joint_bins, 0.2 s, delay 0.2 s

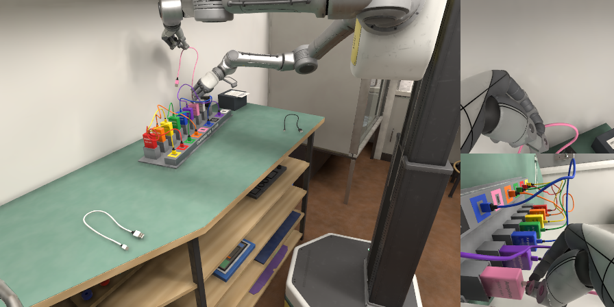R joints 34 33 -28 82 79 -42 -95, 780 -185 946, 74 15 -65, -9 99 12, 0, tips 17 42 133, 18 57 135, 7 48 67, -11 46 60. L joints 89 19 -78 60 94 -36 46, 791 -170 1172, -21 -53 -82, -93 37 0, 0, tips 19 -47 124, 20 -57 125, 7 -48 68, -11 -46 60. Torso joints 851. Base. Camera 151 986 1373, 32 -82 -48, -94 -34 -4

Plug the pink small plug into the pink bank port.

128 128 128 128 128 128 128 1 128 128 128 128 128 128 128 128 128 128 128 128 128 127 128 127 129 128 127 0 128 127 128 128 128 128 128 128 128 128 128 128 128 128 128 128
